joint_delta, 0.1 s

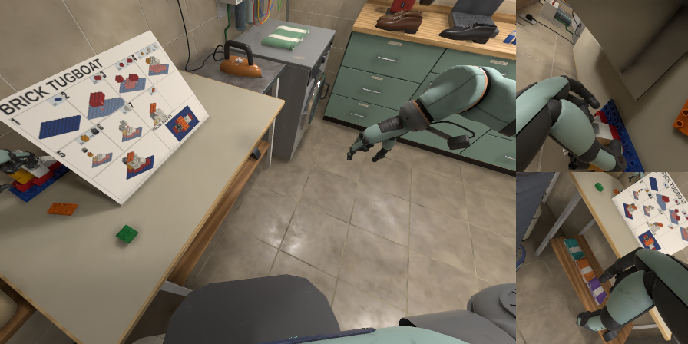R joints 40 91 -34 112 -79 76 104, 399 -300 1024, 0 0 -100, 17 98 0, 32, tips 12 9 104, 13 69 105, 5 37 62. L joints 3 99 -15 90 131 -41 -33, 453 538 984, 13 10 -99, -89 45 -7, 31, tips 13 -8 94, 13 -67 92, 5 -36 62. Torso joints 274. Base. Camera 117 -7 1392, 58 -7 -81, -11 -99 1

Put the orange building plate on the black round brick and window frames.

R500500500500500500501499t500499500i500499500m500500500 L440578471601464611632497t500496497i500500500m500500500 B500500500
